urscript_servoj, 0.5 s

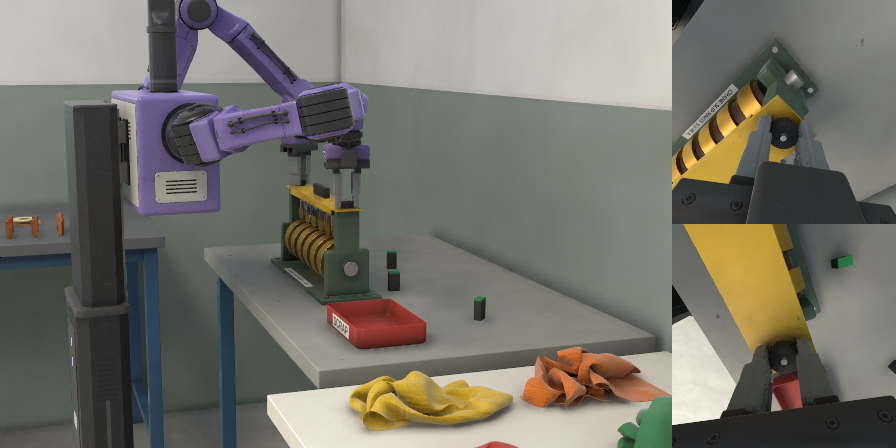R joints 110 57 78 124 -44 -107 -155, 406 -179 1040, 0 0 -100, 97 -25 0, 27. L joints 165 -11 3 119 28 -53 133, 432 201 1040, 0 0 -100, 84 54 0, 27. Torso joints 781. Base. Camera -384 -2103 1356, 36 92 -17, 93 -37 0
servoj([1.9221, 0.9899, 1.3640, 2.1686, -0.7699, -1.8673, -2.7126]) # right
rq_move(182) # right
servoj([2.8767, -0.1884, 0.0503, 2.0853, 0.4867, -0.9209, 2.3162]) # left
rq_move(182) # left
set_torso([0.781])
set_base([0.000, 0.000, 0.0000])

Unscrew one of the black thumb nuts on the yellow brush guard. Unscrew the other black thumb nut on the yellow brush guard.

servoj([1.9232, 0.9899, 1.3622, 2.1683, -0.7703, -1.8659, -2.7055]) # right
rq_move(141) # right
servoj([2.8785, -0.1881, 0.0506, 2.0844, 0.4866, -0.9240, 2.3183]) # left
rq_move(155) # left
set_base([0.000, 0.000, -0.0001])
